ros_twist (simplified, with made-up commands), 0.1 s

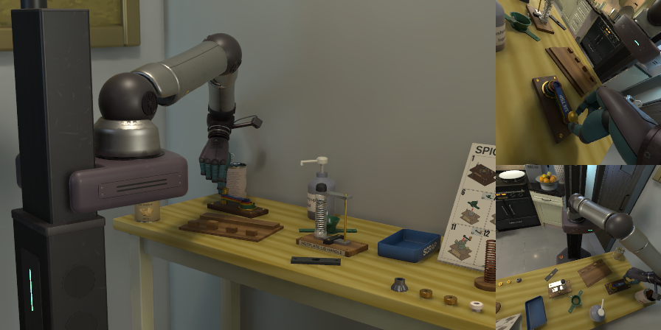R 494 288 828, 0 1 -100, -71 -70 0, 7, tips 18 30 124, 16 59 125, 7 45 63, -10 43 56, -22 42 51. Base. Camera -663 -1308 1281, 60 77 -19, 79 -62 0

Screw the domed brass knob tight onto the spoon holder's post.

twist: {linear: {x: -0.002, y: 0.003, z: 0.010}, angular: {x: -0.01, y: -0.02, z: -0.47}}
gripper: {position: 0.000}
thumb: {thumb_x: 0.000, thumb_y: 0.000, thumb_z: 0.000}
index: {index_x: 0.000, index_y: 0.000, index_z: 0.000}
middle: {middle_x: 0.000, middle_y: 0.000, middle_z: 0.000}
ring: {ring_x: 0.000, ring_y: 0.000, ring_z: 0.000}
little: {little_x: 0.000, little_y: 0.000, little_z: 0.000}
cmd_vel: {linear: {x: 0.000, y: 0.000}, angular: {z: 0.00}}
